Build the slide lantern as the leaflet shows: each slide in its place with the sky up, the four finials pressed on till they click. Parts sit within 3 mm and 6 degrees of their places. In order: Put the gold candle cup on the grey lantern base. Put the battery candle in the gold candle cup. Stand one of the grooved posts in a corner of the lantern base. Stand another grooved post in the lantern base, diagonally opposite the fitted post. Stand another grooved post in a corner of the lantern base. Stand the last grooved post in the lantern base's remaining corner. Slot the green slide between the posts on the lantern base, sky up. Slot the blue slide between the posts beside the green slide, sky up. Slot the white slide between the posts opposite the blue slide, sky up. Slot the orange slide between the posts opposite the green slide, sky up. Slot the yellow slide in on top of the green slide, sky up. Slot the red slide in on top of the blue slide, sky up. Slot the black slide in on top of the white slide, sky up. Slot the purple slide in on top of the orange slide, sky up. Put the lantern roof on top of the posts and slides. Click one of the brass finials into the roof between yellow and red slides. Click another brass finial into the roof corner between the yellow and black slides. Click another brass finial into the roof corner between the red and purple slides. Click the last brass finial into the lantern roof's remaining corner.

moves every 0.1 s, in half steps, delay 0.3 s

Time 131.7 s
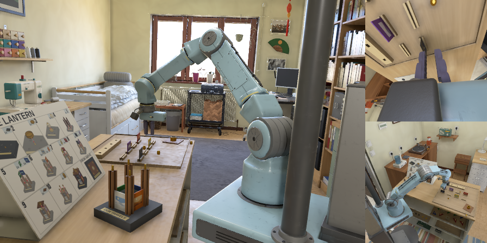C511 R467577557502600504597499478016e530486524

R491522581498492501500
R494524565496492501500
R495524543498492501500
R495522521
R498512507500498500500
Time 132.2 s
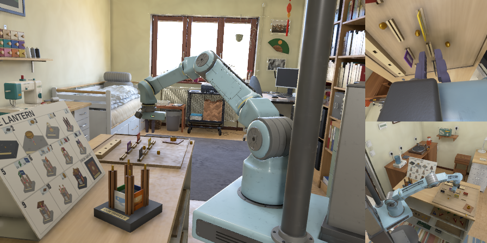C511 R465582584500600501599500485016e527505535

hold
hold
hold
hold
R500502500
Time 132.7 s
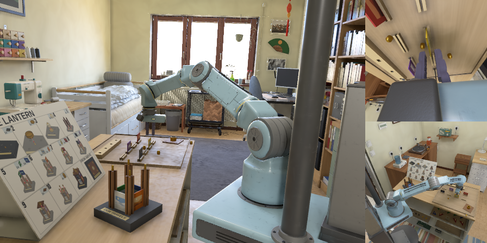C511 R465587590500600500599500489016e524513538

R500512500
R502522499
R502526499
R502522499
R503516501
R506512500
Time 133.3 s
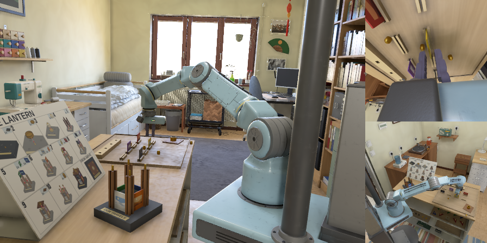C511 R465589590500600500599500489016e524514538

hold
hold
hold
R500500500500500500484
hold
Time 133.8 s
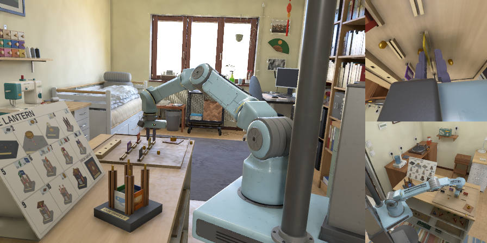C511 R466593590500600500599500489016e525515539

hold
hold
hold
hold
hold
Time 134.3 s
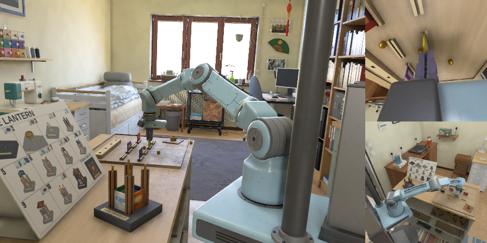C511 R466593590500600500599500489002e525515539

hold
R500482500
R499464496
R500454474501502502500
R500454446500504500500
R500456418500506500500e523426471
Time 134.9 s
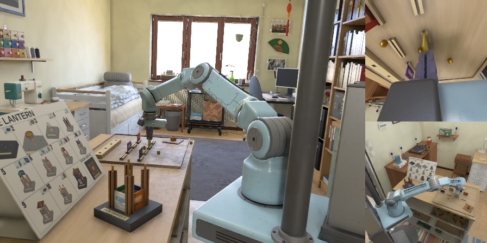C511 R466591590500600500599500489002e525515539

R499466401500508500500e522426468
R501472394499510498500e517428461
R499474389499510498500
R496476387498508501500
R498478391498508501500
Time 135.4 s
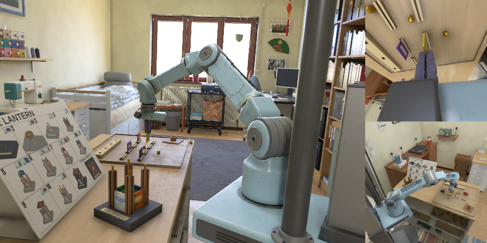C511 R466579568500600501598500483002e530494530

R500478392499510498500
R499478390499510498500e502452450
R499478389500510500500e502458450
R498478393498508501500
R497476389498508501500
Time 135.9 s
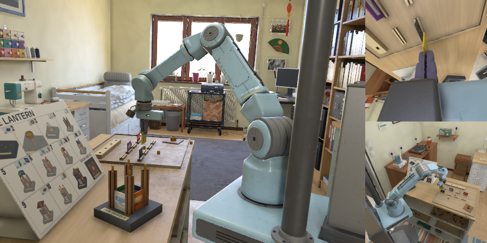C511 R465573540500600501597500475002e531481519

R498476391500510500500
R498478393500510500500
R498478393499508498500e497472449
R499478390499508498500
R498478391498510501500
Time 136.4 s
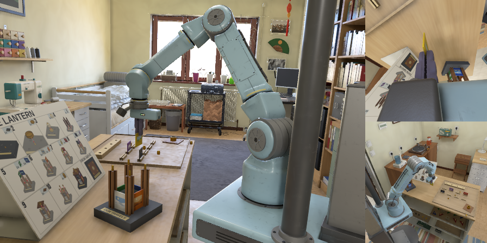C511 R464567510499600501594501466002e530469503

R498478391498510501500
R498478391500508500500
R499478389500508500500e495484450
R499478389500510500500e495488455
R498480393500510500500
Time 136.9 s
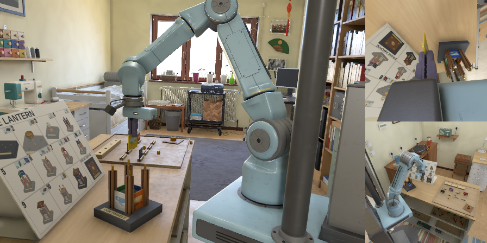C511 R463561481500600500591500458002e529462488

R497484394498508501500
R499490406498508501500
R499498423500508500500
R499506449500508500500
R499512470500506500500
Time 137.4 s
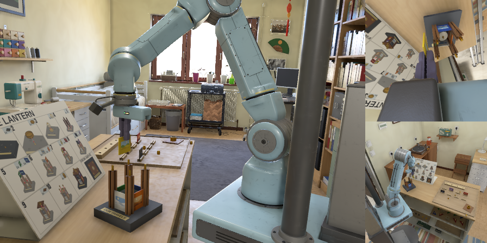C511 R462556451500600500587500450002e527459474

R499510487
R499506496
hold
R500500500
hold
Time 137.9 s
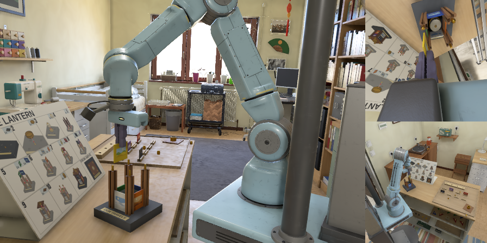C511 R462558440500600500584500446002e523459469

hold
R501510502
R501518502
R501520502497502499500
R502518499
R500516500
R500514500
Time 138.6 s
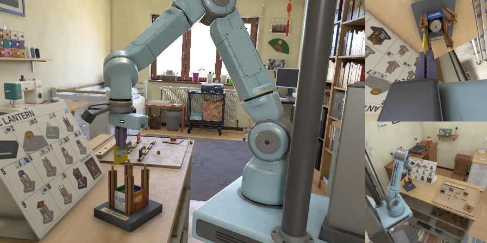C511 R462560441500600500584501446002e522460469

Re494504507
R500502500
hold
hold
R500512500
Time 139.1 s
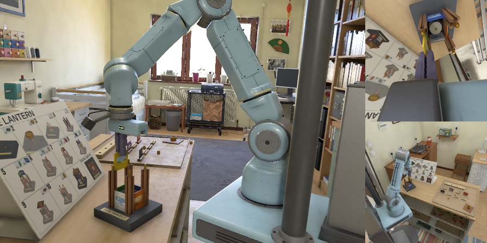C511 R462563441500600499584499445002e519461470

R500526500
R500536500
R500538500
R500536500
R500530500
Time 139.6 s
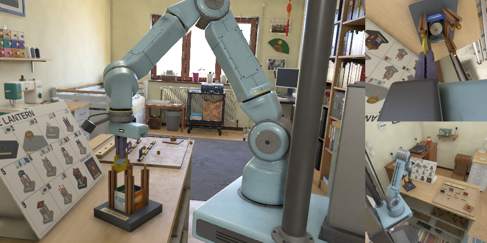C511 R462566441500600499584499445002e517463471

R500520500
R500514500
hold
hold
hold
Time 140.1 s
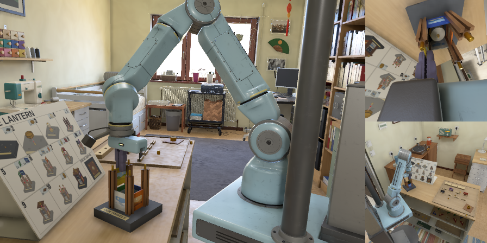C511 R462575441500600499584499445002e512466471

hold
R500500500500500500510
R500500500500500500507
hold
hold
R500492500
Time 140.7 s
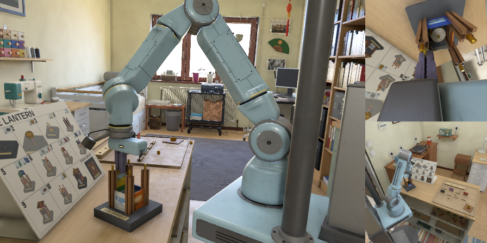C511 R462576441500600499584499445002e511466471

R500476500
R500460504500500500503e526486507
R497448510e533482508
R495454532502498499500e533484513
R496472560504496499500e524490523
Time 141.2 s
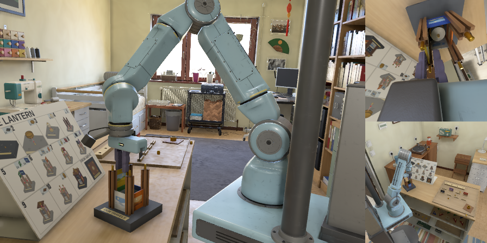C511 R462573441500600499584499445013e513465471

R492492587505496496500
R491502602507494495500
R491508607509492494500
R492510609509492496500
R489512608509492496500
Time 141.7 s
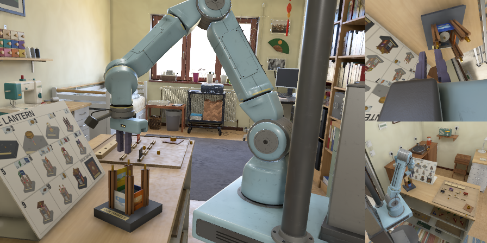C511 R461564453501600501585500447016e520462476

R491512607510492494500e495518541
R491512607511492496500e495520543
R492512609509492496500
R491512607509492496500
R490512605509492496500
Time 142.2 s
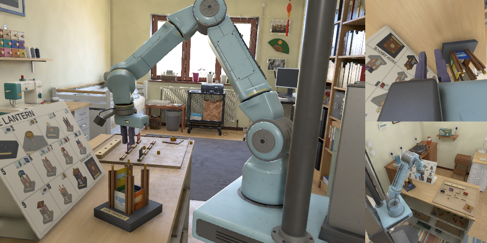C511 R459567482506599510589499454016e520465486

R491512607511492496500
R491512607511492496500
R489512608510492498500
R489512608510492498500e493532542
R490512605509492496500e491534542
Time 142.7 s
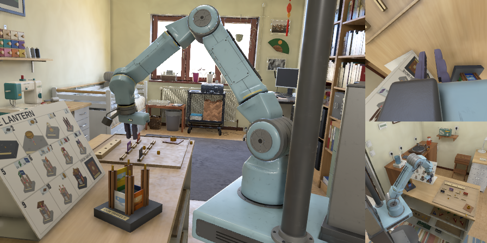C511 R457570512509598519592500461016e518471496

R490512605509492496500e490536539
R489512608512492497500e489538537
R490512605512492497500
R488510606510492498500
R488510606510492498500
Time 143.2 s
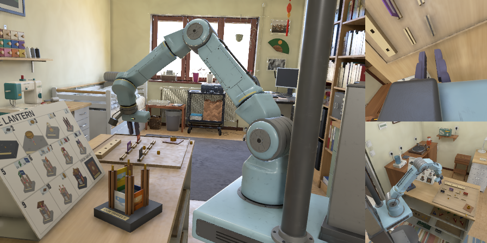C511 R454574542510595528595499468016e515481507

R489512608511492500500
R489512608511492500500
R489512608510492498500
R486512607510492498500
R488514604511492500500
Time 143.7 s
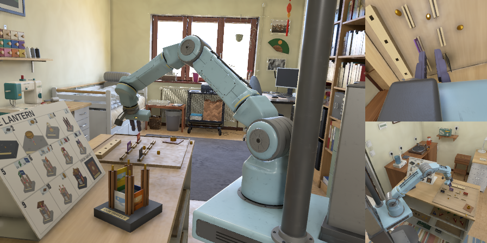C511 R452577571510592538597500476016e512493517

R488516606511490500500
R489520597511492500500
R489522580511492500500
R489522558511492500500
R492522535509494501500
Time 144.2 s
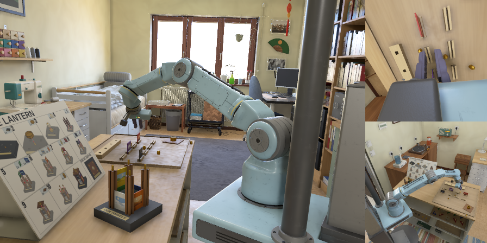C511 R450580601508588547599500484016e507513527

R494518517507496502500
hold
hold
hold
hold
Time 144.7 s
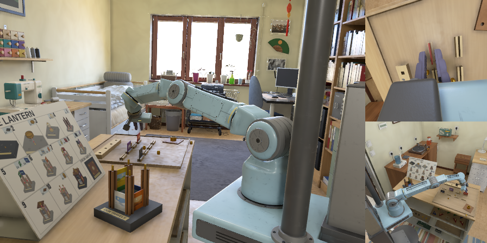C511 R448586614506584554599500489016e503531530

hold
R504512499
R506524498499500498500
R504526500
R502524499
R504518500
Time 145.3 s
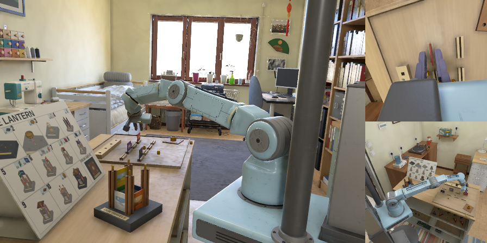C511 R448587614505584554599500489016e503530530

R506512500
hold
hold
hold
R500502500500500500484
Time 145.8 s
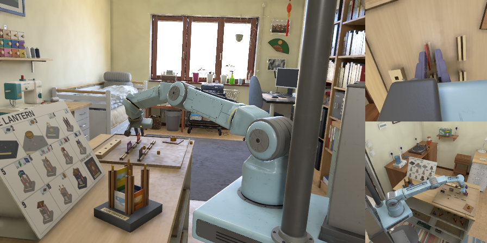C511 R450593614506584554599500489016e504532531

hold
hold
hold
hold
hold
hold
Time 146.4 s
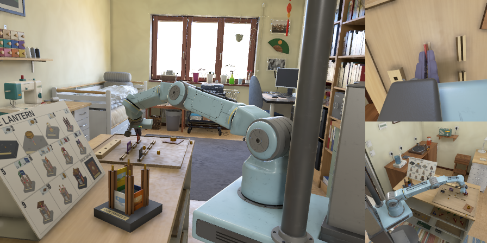C511 R450593614506584554599500490002e504532531

hold
R500482500
R501466497
R503456480500496500500
R505458459500492500500
R509462441500490500500
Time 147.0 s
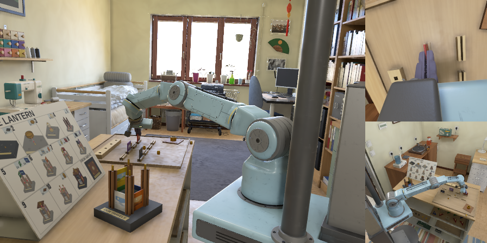C511 R450592614506584554599500489002e504531531

R511472429500488500500
R511478420500486500500
R514478406500484500500
R515480397499482498500
R516482395497480499500
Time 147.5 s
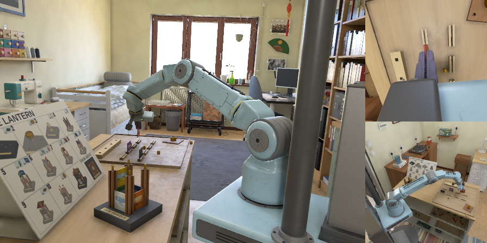C511 R451582602502584555600500497002e509509526

R515482393498480501500e525426449
R515482393500482500500e522434448
R514482393499482498500
R514482393499480498500
R515480391500480500500
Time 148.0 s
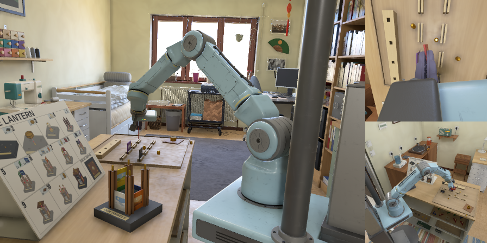C511 R455576575492584554599500514002e516485512

R514482393500482500500
R514482393499482498500
R514482393499480498500
R514482395500480500500
R514482393498480501500
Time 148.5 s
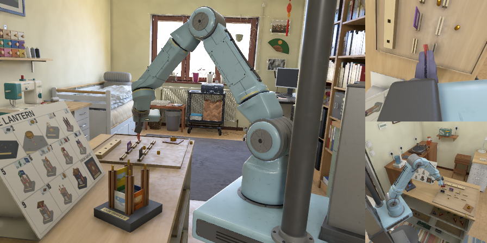C511 R459570542482584552594500533002e522467492

R515482391500482500500
R515482391500482500500
R513482392500480500500
R514480393500480500500
R514482393499482498500
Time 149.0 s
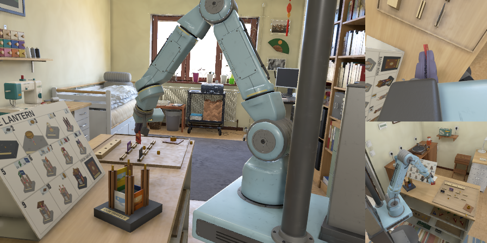C511 R462566516473584548588500548002e527460480

R515482391499482498500
R515482391500480500500
R515482391498480501500
R514482393498480501500
R514484393499480498500
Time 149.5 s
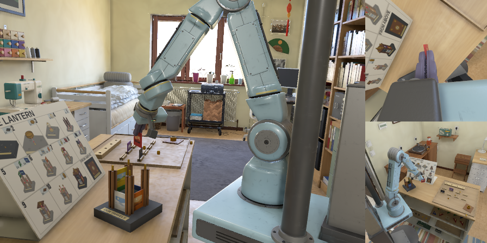C511 R466560486466584543577500563002e535454466

R514488395499482498500
R511494408500482500500
R508502424500480500500
R506510450500484500500
R503514469498488501500
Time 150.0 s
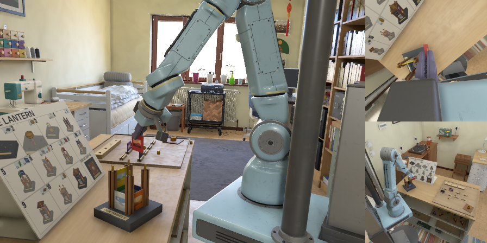C511 R470556456458584535565500576002e542451456

R501510487
R500504496
hold
hold
R500500500
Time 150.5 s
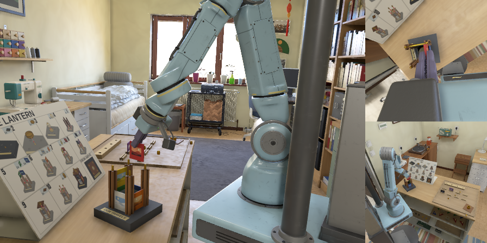C511 R471558444454584529554500584002e540452454

hold
R500502500e494502507
R500510500
R500518500502498499500
R499520498
R500518500
R500516500
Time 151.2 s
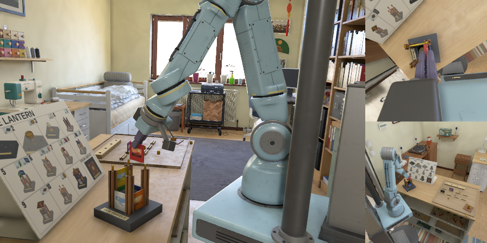C511 R471559444454584530555501584002e539452455

R500514500
hold
hold
hold
R500502500
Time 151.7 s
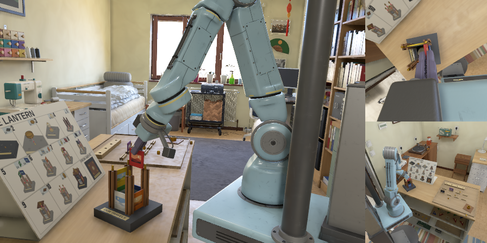C511 R471562443453583530554500584002e534453455

R500496500499500498500
R500490500
R500486500501500502500
R500490500
R500496500
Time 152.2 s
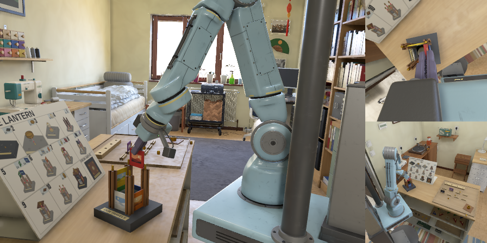C511 R471562443454583530554500584002e535453455

hold
hold
R500506500497498497500
R500514500494498496500
R498516501
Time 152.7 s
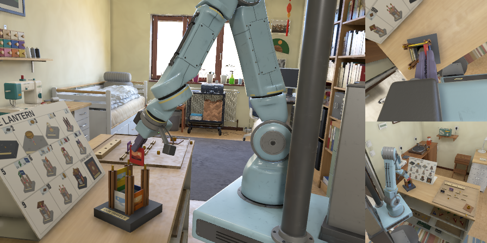C511 R471560443453583530554500584002e537453455

R500514500
R500508500
hold
R500500500
hold
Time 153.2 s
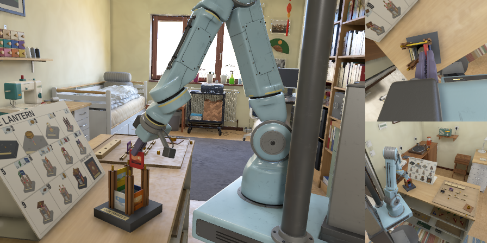C511 R471564443454585528553501585002e534453456

R500502500
R500512500
R500526500
R500536500
R500538500
R500536500
R500530500
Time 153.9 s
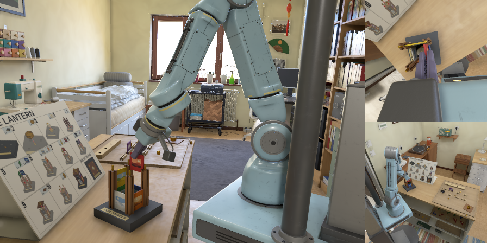C511 R471566443454584528553501585002e530455456

R500522500
R500514500
hold
hold
hold
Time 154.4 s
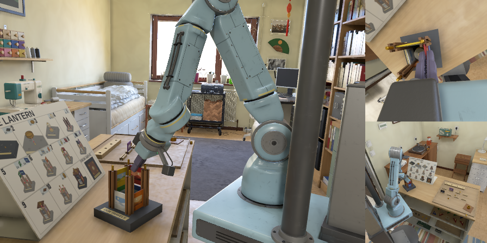C511 R471575443454584528553501585002e520459457

R500500500500500500510
R500500500500500500507
hold
hold
R500498500
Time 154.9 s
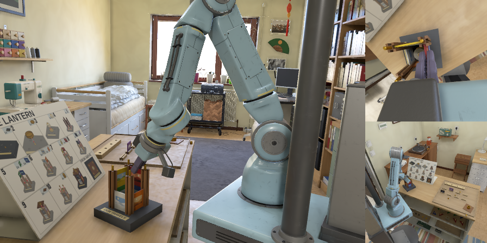C511 R471576443454584528553501585007e519460457

R499486498
R499468498500500500503
R499452503
R499446509499502498500
R496460534497506497500
R493480563496514495500
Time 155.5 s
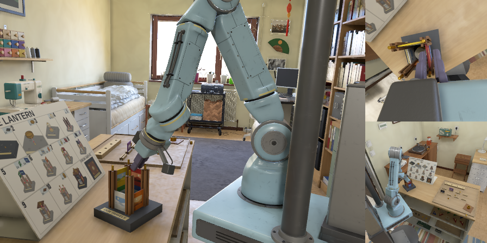C511 R471572443454584528553501585015e523458457

R490500588494522491500
R490510599491526488500
R489514603491528488500
R491518601491528488500
R491520601489530489500
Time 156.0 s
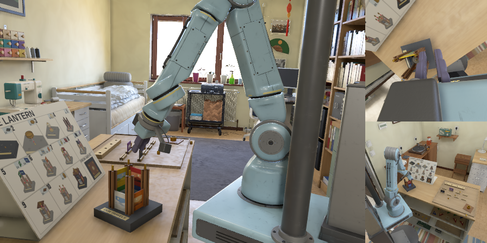C511 R470564456461587530562501579016e534453460

R489520601488530492500
R489518601488528492500
R490518599488528492500e484526573
R489520597488528492500e485530577
R488520600488528492500e486534574
